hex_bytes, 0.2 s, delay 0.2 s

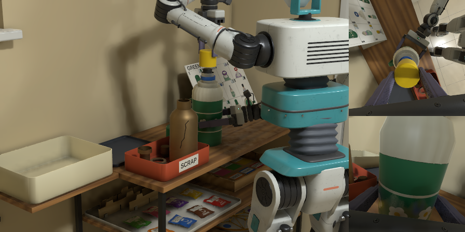R 114 632 2169, -98 18 6, 6 0 100, 123. L 133 355 2164, -1 100 -1, 61 0 -79, 66. Base. Camera 725, 0 27 96, 100 0 0

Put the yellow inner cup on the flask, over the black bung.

8008008008008008001EE80380589E8008008008ED800800800
